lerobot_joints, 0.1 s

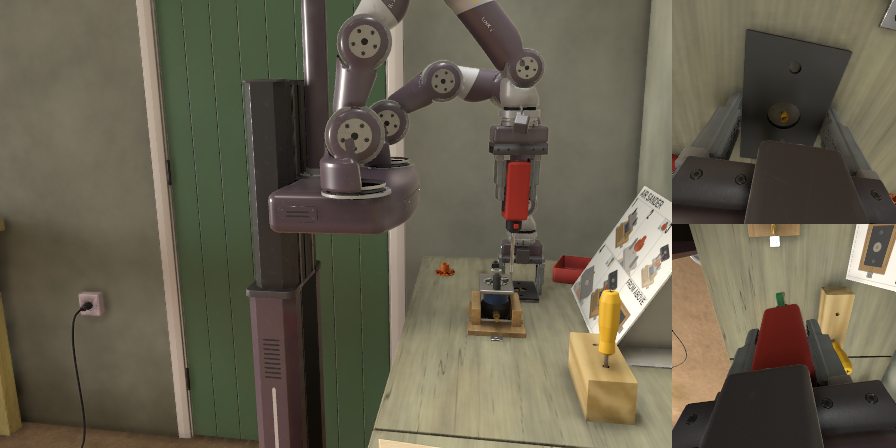R joints -11 7 11 124 0 39 -89, 350 -130 322, -2 0 -100, 99 17 -2, 46. L joints 10 55 31 92 -14 2 -85, 388 247 12, -1 1 -100, -100 -2 0, 80. Torso joints 816. Base. Camera 289 -1278 518, -23 95 -22, 97 23 -3
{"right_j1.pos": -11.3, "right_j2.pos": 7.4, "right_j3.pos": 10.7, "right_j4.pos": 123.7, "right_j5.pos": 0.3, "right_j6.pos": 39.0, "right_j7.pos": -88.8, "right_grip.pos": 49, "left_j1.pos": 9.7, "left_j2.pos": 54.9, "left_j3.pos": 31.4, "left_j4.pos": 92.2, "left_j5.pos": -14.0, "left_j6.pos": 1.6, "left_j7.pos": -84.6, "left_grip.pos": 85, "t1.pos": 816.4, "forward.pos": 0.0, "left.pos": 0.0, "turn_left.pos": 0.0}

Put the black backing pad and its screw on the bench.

{"right_j1.pos": -11.3, "right_j2.pos": 7.3, "right_j3.pos": 10.7, "right_j4.pos": 123.7, "right_j5.pos": 0.3, "right_j6.pos": 39.2, "right_j7.pos": -88.7, "right_grip.pos": 38, "left_j1.pos": 9.8, "left_j2.pos": 55.3, "left_j3.pos": 31.2, "left_j4.pos": 92.2, "left_j5.pos": -13.9, "left_j6.pos": 1.6, "left_j7.pos": -84.8, "left_grip.pos": 100, "t1.pos": 816.5, "forward.pos": -0.2, "left.pos": 0.1, "turn_left.pos": 0.0}
